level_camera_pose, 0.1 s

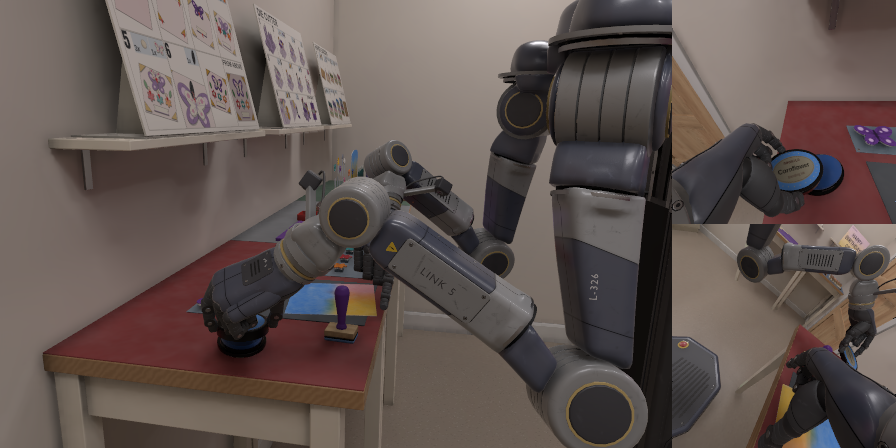R 90 287 783, 0 100 0, -19 0 -98, 71, tips 15 -12 123, 15 104 124, 6 43 75, -10 40 66, -21 39 60. L -120 266 597, -15 86 49, 97 2 25, 41, tips 16 -8 125, 16 -82 125, 6 -45 63, -10 -43 56, -22 -41 51. Base. Camera 1144, 0 22 98, 100 -1 0
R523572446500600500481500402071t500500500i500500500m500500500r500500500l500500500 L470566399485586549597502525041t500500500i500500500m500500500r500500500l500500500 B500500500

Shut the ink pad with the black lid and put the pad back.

R523572446500600500481500402054t500515501i499489501m500501500l500500499 L469567401485586549597502525025t502467495i503533493
